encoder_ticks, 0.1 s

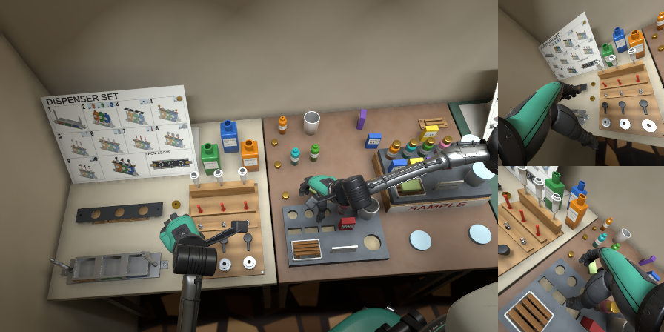R joints 96 35 -103 108 54 -68 100, 506 -34 98, -7 22 -97, 97 -21 -12, 80, tips 15 -1 124, 24 94 126, 6 94 125, -10 40 66, -22 39 59. L joints 78 69 -60 109 65 -76 38, 538 295 241, 1 1 -100, -100 0 -1, 96, tips 15 12 123, 21 -106 124, 4 -106 125, -13 -107 122, -28 -104 102. Torso joints 270. Base. Camera 216 294 1056, 45 -23 -87, -53 -84 -6
3143,2448,871,3275,2665,1278,3181,80,15,-1,124,24,94,126,6,94,125,-10,40,66,-22,39,59,2938,2830,1368,3290,2791,1187,2484,96,15,12,123,21,-106,124,4,-106,125,-13,-107,122,-28,-104,102,270,0,0,2048

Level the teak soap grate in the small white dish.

3139,2478,880,3300,2686,1351,3078,80,15,0,124,24,94,126,6,94,125,-10,40,66,-21,40,59,2938,2830,1368,3290,2791,1186,2483,96,15,12,123,21,-106,124,4,-106,125,-13,-107,122,-28,-104,102,270,0,0,2048
